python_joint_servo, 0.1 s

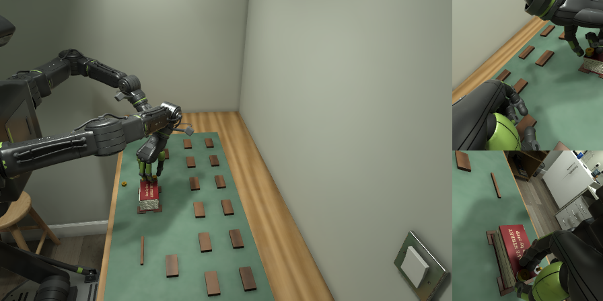R joints 92 -18 -108 42 114 -116 -167, 448 45 899, 0 0 -100, -70 -71 0, 22, tips 15 28 124, 24 66 125, 6 65 125, -10 40 66, -22 39 59. L joints 96 76 -101 117 89 -45 18, 440 251 924, -9 -19 -98, -89 45 0, 9, tips 18 -30 107, 18 -64 108, 7 -43 74, -10 -40 66, -21 -39 59. Torso joints 380. Base. Camera 482 -882 1587, 19 82 -53, 98 -19 6
right.servo_j([1.613, -0.308, -1.887, 0.725, 1.983, -2.017, -2.912])
right.gripper.move(0.022)
right.move_thumb(0.015, 0.028, 0.124)
right.move_index(0.024, 0.066, 0.125)
right.move_middle(0.006, 0.065, 0.125)
right.move_ring(-0.010, 0.040, 0.066)
right.move_little(-0.022, 0.039, 0.059)
left.servo_j([1.670, 1.323, -1.770, 2.044, 1.559, -0.794, 0.313])
left.gripper.move(0.009)
left.move_thumb(0.018, -0.030, 0.107)
left.move_index(0.018, -0.064, 0.108)
left.move_middle(0.007, -0.043, 0.074)
left.move_ring(-0.010, -0.040, 0.066)
left.move_little(-0.021, -0.039, 0.059)
torso.move(0.380)
base.move(0.000, 0.000, 0.000)

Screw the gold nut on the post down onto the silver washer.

right.gripper.move(0.016)
right.move_thumb(0.015, 0.032, 0.124)
right.move_index(0.024, 0.061, 0.125)
right.move_middle(0.006, 0.060, 0.125)
left.move_little(-0.021, -0.040, 0.059)
